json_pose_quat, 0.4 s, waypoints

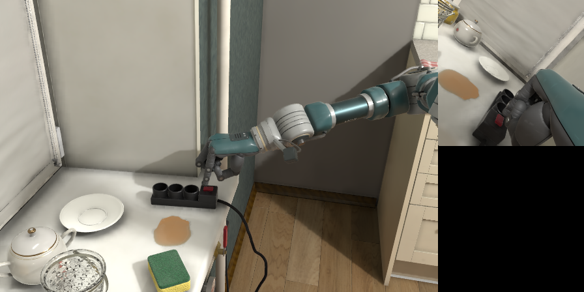R 339 -535 59, 46 -18 -87, 80 -34 50, 0, tips 21 44 81, 17 47 124, 6 44 74, -10 40 67, -22 39 60. Camera 745 248 650, -42 -76 -50, -88 48 1
{"arm": {"position": [0.339, -0.535, 0.059], "rotation": [0.211, 0.804, 0.537, 0.147], "gripper": 0.000, "thumb": [0.021, 0.044, 0.081], "index": [0.017, 0.047, 0.124], "middle": [0.006, 0.044, 0.074], "ring": [-0.010, 0.040, 0.067], "little": [-0.022, 0.039, 0.060]}}

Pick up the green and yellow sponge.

{"arm": {"position": [0.349, -0.521, 0.103], "thumb": [0.022, 0.044, 0.080], "index": [0.017, 0.048, 0.124], "middle": [0.006, 0.044, 0.075], "ring": [-0.010, 0.040, 0.066], "little": [-0.022, 0.038, 0.060]}}
